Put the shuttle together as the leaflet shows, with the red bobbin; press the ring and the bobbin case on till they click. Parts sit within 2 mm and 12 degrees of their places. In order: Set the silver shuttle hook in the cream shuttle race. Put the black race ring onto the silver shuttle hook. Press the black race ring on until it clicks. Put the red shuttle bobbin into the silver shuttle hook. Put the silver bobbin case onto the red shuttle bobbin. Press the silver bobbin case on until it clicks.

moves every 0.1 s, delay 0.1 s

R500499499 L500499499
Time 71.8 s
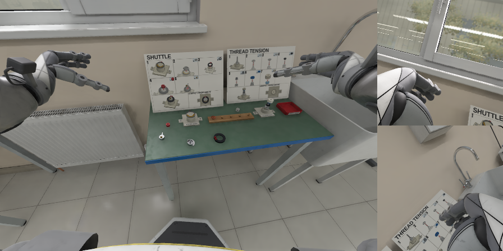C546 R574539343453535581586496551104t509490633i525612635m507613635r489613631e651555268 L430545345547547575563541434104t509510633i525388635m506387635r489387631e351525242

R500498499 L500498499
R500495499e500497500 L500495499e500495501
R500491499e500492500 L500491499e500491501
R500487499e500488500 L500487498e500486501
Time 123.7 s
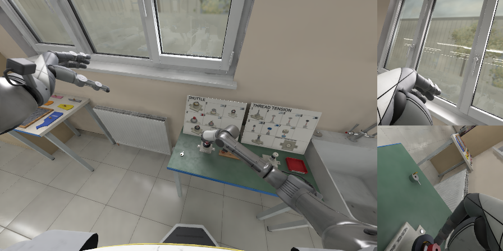C546 R531681381505594535403496525008t515530635i517562636m507548572r489545565e599630285 L430546345547547575563541434104t509510633i525388635m506387635r489387631e352525242

R501503498
R501502498
R501501499
R501501499
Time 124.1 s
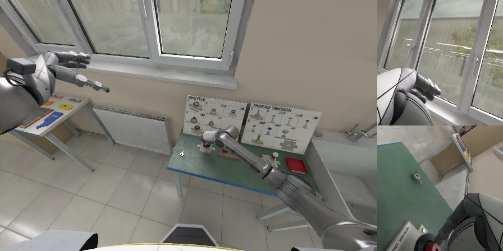C546 R531682381505593535403496525008t515530635i517562636m507548572r489545565e599630285 L430546345547547575563541434104t509510633i525388635m506387635r489387631e352525242

hold
hold
hold
Rt500503499i500497499
R501499499500499500500t500499500i500499500
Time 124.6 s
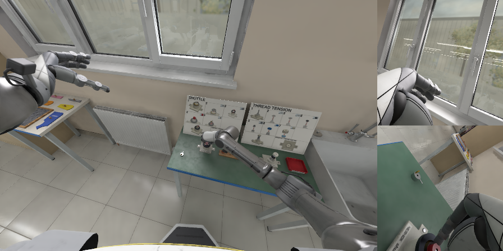C546 R531682381505593535403496525009t515530635i517563636m507548572r489545565e599630285 L430546345547547575563541434104t509510633i525388635m506387635r489387631e352525242

Ri500501500
hold
Rt500499500i500501500
Ri500502500
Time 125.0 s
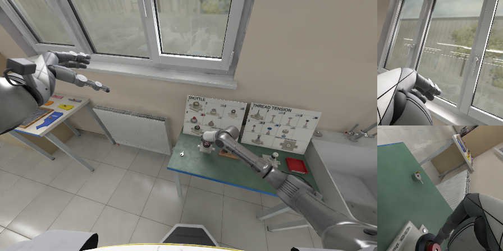C546 R531682381505594535403496524011t515529635i517564637m507548573r489545565e599630285 L430546345547547575563541434104t509510633i525388635m506387635r489387631e352525242

Rt499495500i499506500
Rt499493499i499512498m500499503r500499503
R501498499t498492500i499513499m500498504r500499505
R500496499t499491499i500512499m500498504r500499505
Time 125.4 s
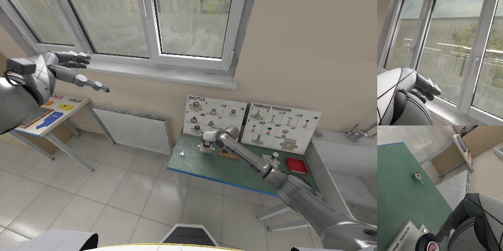C546 R531682381505594535403496524020t514523634i516572635m507547574r489544566e599630285 L430546345547547575563541434104t509510633i525388635m506387635r489387631e352525242

R500491499t498490500i500510500m499500502
R498485498i500508500m499501504r500500502e499500500
R492477494500500502500t499496500
R484472489500499503500t500500499
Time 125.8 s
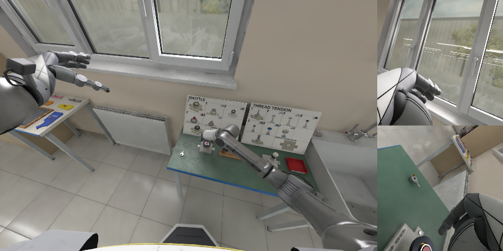C546 R529676380504594535403495524037t512513634i516585635m506547580r489544571e599630285 L430546345547547575563541434104t509510633i525388635m506387635r489387631e352525242

R473474483500497506500t500502500
R463481478499496509500t500502500
R458489475498496510500t500502500
R456497475498496508500
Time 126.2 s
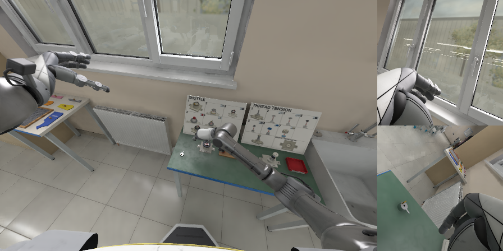C546 R517668373494594534403486520035t513514634i516586635m506547580r489544571e598631284 L430546345547547575563541434104t509510633i525388635m506387635r489387631e352525242

R456505476499497503500
R455511477500497498500
R458519482500498494500
R463526487501499491500
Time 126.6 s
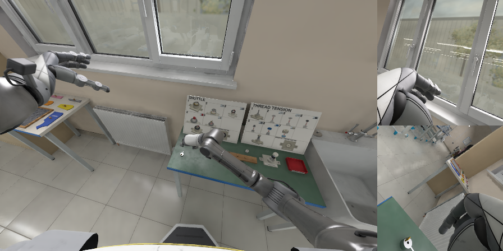C546 R497672363490594533402485516034t513516634i516586635m506547580r489544571e588637282 L430546345547547575563541434104t509510633i525388635m506387635r489387631e352525242

R474529494501500491500
R485528500501500493500
R494521503501500496500
R500514503501500498500
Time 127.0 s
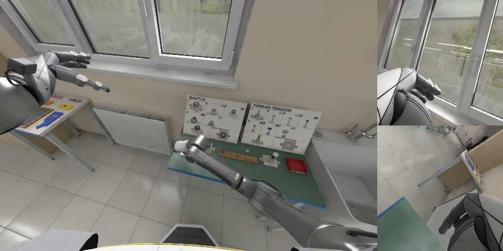C546 R488685362502594533401497515034t513516634i516586635m506547580r489544571e574640283 L430546345547547575563541434104t509510633i525388635m506387635r489387631e352525242

Re500498504
R501501500
hold
hold
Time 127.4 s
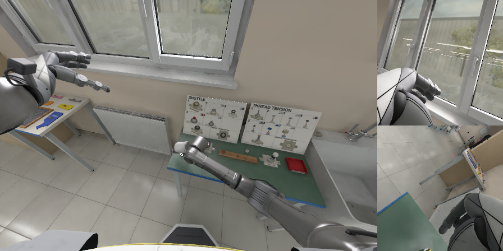C546 R487687362503594534401497515034t513516634i516586635m506547580r489544571e574639284 L430545345547547575563541434104t509510633i525388635m506387635r489387631e352525242

R501504501i500498500
R501509503500501500500t500503500i500495500
R501511504
R502512503500501500500t500503500i500495500
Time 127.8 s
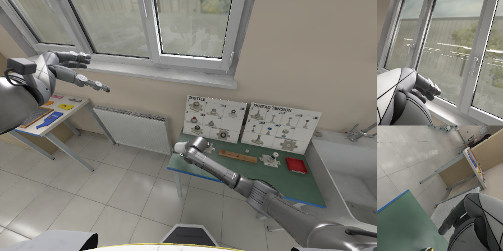C546 R487689364503594534401497516032t513517634i516583635m506547580r489544571e573639284 L430545345547547575563541434104t509510633i525388635m506387635r489387631e352525242

R501510503t500503500i500495500
R501508502i500495500
R501505501t500503500i500495500
R501503500t501503500i500495500
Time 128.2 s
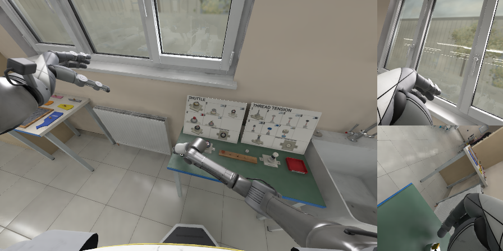C546 R488694365503594533401497517026t514520634i516578635m506547580r489544571e572639284 L430546345547547575563541434104t509510633i525388635m506387635r489387631e352525242

Rt501504500i500495500
Ri500495500
Rt501503501i500495500
Rt501503501i500495500
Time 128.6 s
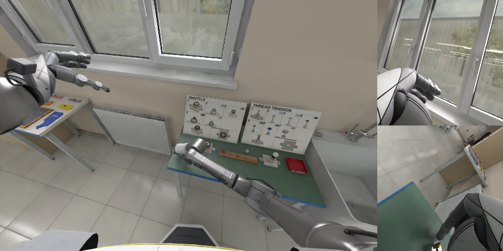C546 R488695365503594534401497517019t514524634i517571636m506547580r489544571e571639284 L430545345547547575563541434104t509510633i525388635m506387635r489387631e352525242

Rt501504500i500495500
Rt501506500i500494500
Rt501506500i500494500
Rt501505500i501494500
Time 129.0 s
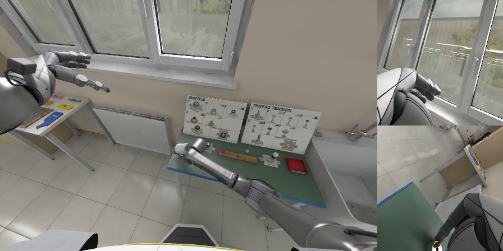C546 R488695365503594534401497517011t515529635i517566636m506547580r489544571e571639284 L430545345547547575563541434104t509510633i525388635m506387635r489387631e352525242

Rt500503499i500496499
Rt500507498i501492497m500500497r500500498
R501498499t500509497i501491496r500500497
R501493499t501511497i502490497m500500496r500500497
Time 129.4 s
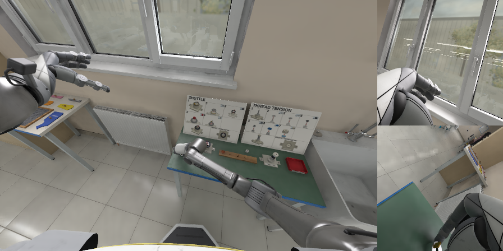C546 R488694365503594534401497517010t515529634i517564635m506547578r489544569e571639284 L430546345547547575563541434104t509510633i525388635m506387635r489387631e352525242

R502486500t501512498m500500497r500500497
R505476501500499502500t501511498m500500497r500500497
R510467502500498504500t501510498m500500497r500500497
R520463505500496507500
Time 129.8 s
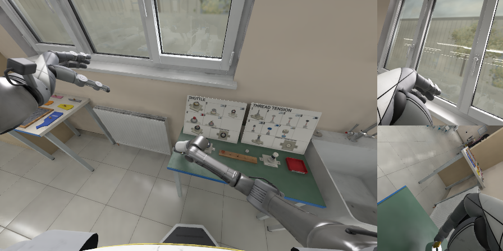C546 R490685366500594534401495515010t515530634i517564636m507547575r489544566e576638286 L430546345547547575563541434104t509510633i525388635m506387635r489387631e352525242

R530463509500494509500t501510498m500500497r500501497
R539469513500494508500
R544478515500494504500t501510498m500500497r500501497
R547486516500495499500
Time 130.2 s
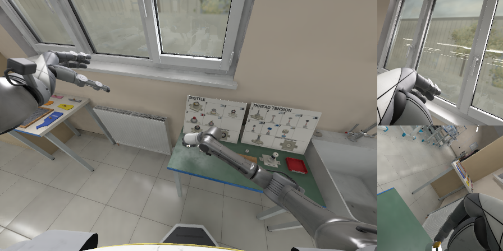C546 R504673371488593534401485507010t515530634i518564636m507547572r489545563e593629290 L430545345547547575563541434104t509510633i525388635m506387635r489387631e352525242

R547492516501495494500t501510498m500500497r500501498e526478511
R546499515501496492500
R543504514500497493500
R535508512499498495500m500501498r499501499
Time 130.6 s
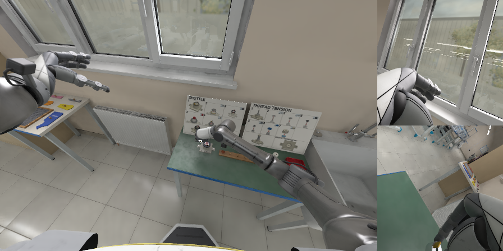C546 R523672378495594535400494501010t515530635i518564636m507547569r489546561e603621293 L430546345547547575563541434104t509510633i525388635m506387635r489387631e352525242

R527510509499498497500
R516511504
R508509501
hold
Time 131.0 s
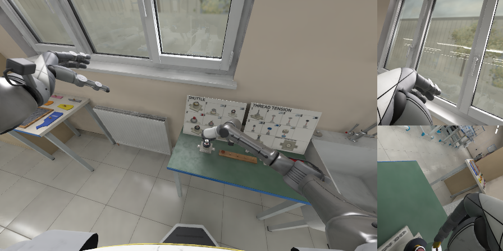C546 R531676380497594534400497499010t515530635i518564636m507548567r488547560e605619294 L430546345547547575563541434104t509510633i525388635m506387635r489387631e351525242

R501500499
hold
hold
R501502499500502500500
R502504498501505500500
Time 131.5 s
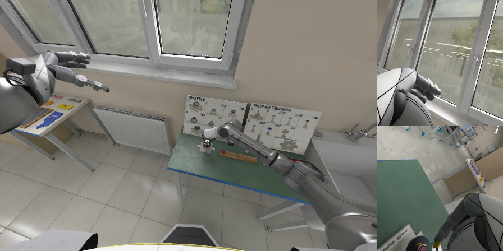C546 R531677381497594534400497499010t515530635i518564636m507548567r488547560e605619294 L430545345547547575563541434104t509510633i525388635m506387635r489387631e352525242

R502504498
R502503498500502500500
R501504499
R500505500
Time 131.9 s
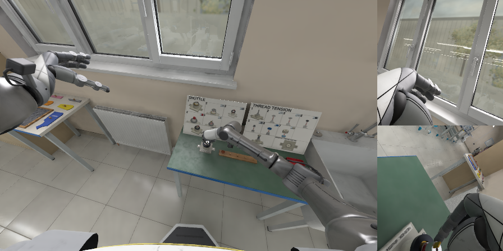C546 R532679380499594534400497504010t515530635i518564636m507548567r488547560e604621292 L430545345547547575563541434104t509510633i525388635m506387635r489387631e352525242

R500504500501500500500
R500502499
R501501499
hold
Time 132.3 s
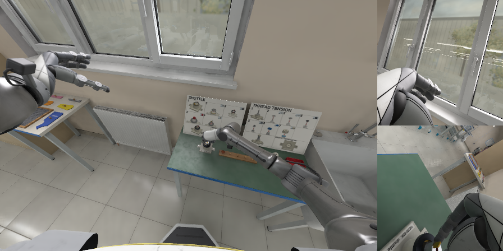C546 R531681381499594534400497504010t515530635i518564636m507548567r488547560e604622292 L430546345547547575563541434104t509510633i525388635m506387635r489387631e352525242

R501499500
R500500500
hold
R499500499
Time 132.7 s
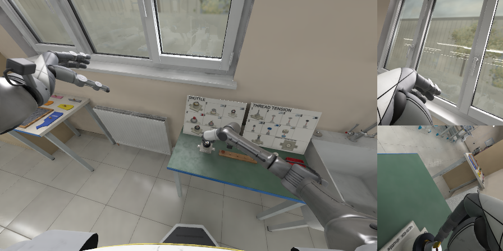C546 R531682381499594534400497504010t515530635i518564636m507548567r488547560e603622292 L430546345547547575563541434104t509510633i525388635m506387635r489387631e352525242

R500499498
hold
R502500498
R501501499
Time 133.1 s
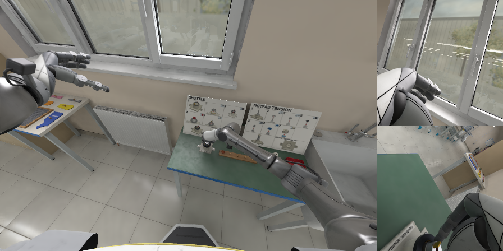C546 R531682381499594535400497504010t515530635i518564636m507548567r488547560e603622292 L430545345547547575563541434104t509510633i525388635m506387635r489387631e352525242

R501502500
hold
R501500499
hold
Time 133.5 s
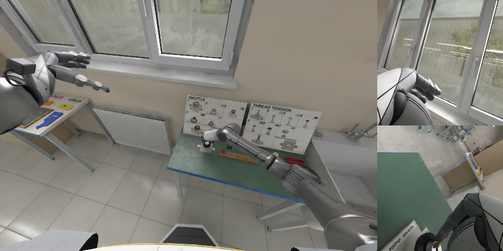C546 R531682381499594534400497504010t515530635i518564636m507548567r488547560e603622292 L430546345547547575563541434104t509510633i525388635m506387635r489387631e352525242

Rt503511497i501491497
hold
Rt502508498i500493498
Rt500502500i500497500
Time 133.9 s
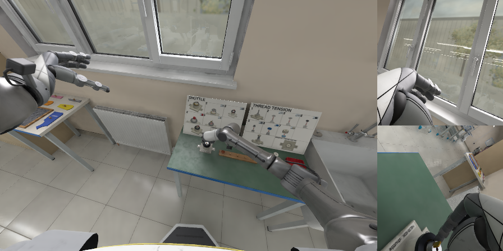C546 R531683381499594534400497504010t515530634i517565636m507548567r488547560e603622292 L430545345547547575563541434104t509510633i525388635m506387635r489387631e352525242

Rt500499500i501500500
Rt500499500
Rt500499500i500500499
R501498499t500499500i500501500
